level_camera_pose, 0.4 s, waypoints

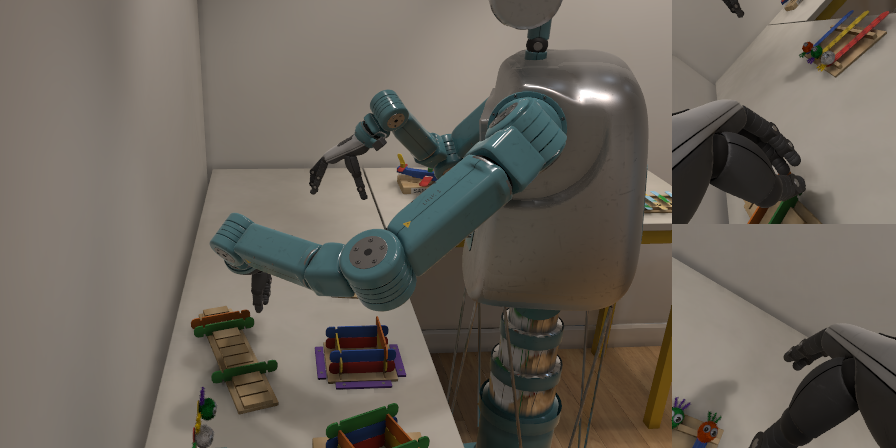R 17 556 1464, 0 100 0, -96 0 28, 96, tips 15 -12 123, 21 106 124, 4 106 125. L -133 669 1154, 2 100 7, -4 7 -100, 9, tips 15 -34 125, 24 -58 125, 7 -59 126. Base. Camera 1508, 1 40 92, 100 -2 0
R504639616500600500404500528096t500500500i500500500m500500500 L467667539502600507496507400009t500500500i500500500m500500500 B500500500

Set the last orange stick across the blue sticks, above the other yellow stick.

L447671545497600508535509407010t499500500
